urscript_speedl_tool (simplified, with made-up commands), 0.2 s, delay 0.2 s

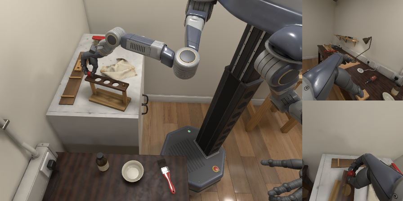R -270 618 704, -19 96 -23, -87 -5 49, 14, tips 15 29 124, 24 58 126, 6 59 125, -10 43 56, -22 42 51. L 352 546 198, -83 54 9, 32 33 89, 96, tips 15 12 123, 21 -106 124, 4 -106 125, -13 -107 122, -28 -104 102. Base. Camera 779, 3 75 66, 100 -4 0

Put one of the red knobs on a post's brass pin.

right: speedl(in_tool([0.002, 0.003, 0.001, 0.00, 0.00, 0.00]), a=5)
right: rq_move(254)
right: set_thumb([0.000, 0.000, 0.000])
right: set_index([0.000, 0.000, 0.000])
right: set_middle([0.000, 0.000, 0.000])
right: set_ring([0.000, 0.000, 0.000])
right: set_little([0.000, 0.000, 0.000])
left: speedl(in_tool([0.000, 0.000, 0.000, 0.00, 0.00, 0.00]), a=5)
left: rq_move(0)
left: set_thumb([0.000, 0.000, 0.000])
left: set_index([0.000, 0.000, 0.000])
left: set_middle([0.000, 0.000, 0.000])
left: set_ring([0.000, 0.000, 0.000])
left: set_little([0.000, 0.000, 0.000])
set_base([0.000, 0.000, 0.00])
